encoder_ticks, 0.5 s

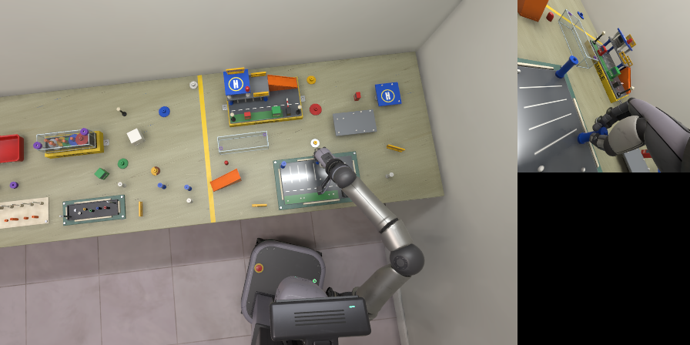R joints 136 20 46 93 -60 -31 14, 558 27 66, 8 -2 -100, 75 66 5, 5, tips 13 28 104, 19 42 103, 5 50 105, -9 36 47. Torso joints 550. Base. Camera 265 185 1319, 16 4 -99, 22 -98 0
3590,2275,2569,3105,1371,1697,2205,5,13,28,104,19,42,103,5,50,105,-9,36,47,550,0,0,2048

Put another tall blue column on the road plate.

3563,2295,2629,3036,1447,1590,2127,13,13,29,105,20,47,105,6,48,105,-9,34,56,550,0,0,2048
